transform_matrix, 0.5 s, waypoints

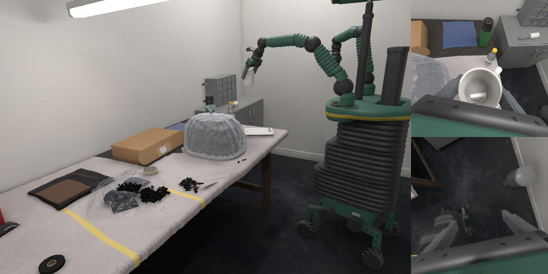R 367 -441 1142, 0 0 -100, 0 -100 0, 110. L 678 313 1199, 52 -6 -85, -12 -99 -1, 79. Base. Camera -523 1885 1424, 69 -65 -32, -70 -72 -6
right matrix: 1.000 0.000 -0.002 0.367 0.000 -1.000 0.003 -0.441 -0.002 -0.003 -1.000 1.142; gripper: 0.110
left matrix: 0.843 -0.119 0.525 0.678 -0.104 -0.993 -0.057 0.313 0.528 -0.007 -0.849 1.199; gripper: 0.079
base: 0.000 0.000 0.000

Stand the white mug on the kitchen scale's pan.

right matrix: 1.000 0.000 -0.002 0.366 0.000 -1.000 0.001 -0.439 -0.002 -0.001 -1.000 1.143
left matrix: 0.842 -0.119 0.526 0.677 -0.103 -0.993 -0.059 0.297 0.529 -0.005 -0.849 1.177; gripper: 0.063
base: 0.000 -0.001 -0.001
